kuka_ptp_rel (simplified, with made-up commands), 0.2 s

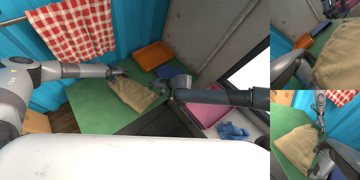R joints 45 65 -91 112 28 -21 37, 461 -122 81, -1 1 -100, 61 80 0, 56, tips 17 11 123, 27 83 125, 6 83 125, -16 83 121. L joints 58 44 -96 76 97 -10 -25, 593 130 20, 5 -4 -100, -56 83 -6, 89, tips 17 12 119, 28 -93 124, 6 -94 124, -16 -87 121. Torso joints 804. Base. Head 2 62. Camera 114 2 740, 47 2 -88, 4 -100 0

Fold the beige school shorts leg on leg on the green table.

R: PTP_REL {A1 -0.05, A2 -0.06, A3 -0.01, A4 -0.13, A5 -0.02, A6 0.09, A7 -0.03}
R: GRIP(55.7)
L: PTP_REL {A1 1.50, A2 -0.90, A3 -1.99, A4 -0.73, A5 2.06, A6 0.60, A7 -0.28}
L: GRIP(65.5)
L: SET_thumb({thumb_x 0.1, thumb_y -23.8, thumb_z 5.6})
L: SET_index({index_x -0.7, index_y 10.9, index_z 0.7})
L: SET_middle({middle_x 0.0, middle_y 9.2, middle_z 1.3})
L: SET_ring({ring_x -0.3, ring_y 4.7, ring_z 0.0})
